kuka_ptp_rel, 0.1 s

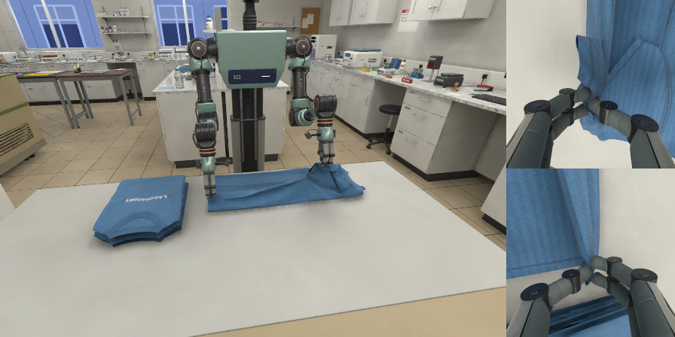R joints 12 -2 94 -2 -90 0, 549 -225 871, 29 0 -96, 96 0 29, 0, tips 0 -7 142, 12 8 145, -12 8 145. L joints 11 -1 111 0 -104 0, 517 234 947, 30 0 -95, -95 0 -30, 0, tips 0 6 142, 12 -8 145, -12 -9 145. Torso joints 792. Base. Camera 1351 -172 1412, -87 12 -48, 14 99 -1

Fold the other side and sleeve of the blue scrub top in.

R: PTP_REL {A1 -0.40, A2 0.02, A3 0.42, A4 0.03, A5 0.22, A6 -0.01}
L: PTP_REL {A1 -0.56, A2 -0.06, A3 0.47, A4 -0.06, A5 0.10, A6 -0.03}
